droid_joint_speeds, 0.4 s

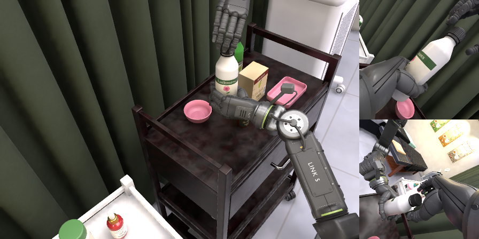R joints 102 24 -95 65 147 -70 -84, 563 -3 1035, 10 31 -95, -42 88 24, 58, tips 12 4 104, 18 74 106, 3 75 105, -11 75 103, -23 76 91. L joints 14 4 -38 104 -58 -44 142, 580 2 906, 80 -60 -6, -60 -79 -15, 16, tips 16 -24 102, 18 -61 105, 4 -44 102, -10 -58 102, -23 -58 91. Torso joints 641. Camera 296 541 1440, 42 -53 -73, -83 -55 -8

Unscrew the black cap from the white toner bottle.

[0.15, -0.07, -0.19, -0.04, -0.01, 0.06, 0.63, 0.27, 0.000, 0.000, 0.000, 0.000, 0.000, 0.000, 0.000, 0.000, 0.000, 0.000, 0.000, 0.000, 0.000, 0.000, 0.000, 0.02, -0.16, 0.00, -0.17, -0.47, -0.19, 0.20, 0.99, 0.000, 0.000, 0.000, 0.000, 0.000, 0.000, 0.000, 0.000, 0.000, 0.000, 0.000, 0.000, 0.000, 0.000, 0.000, -0.002]
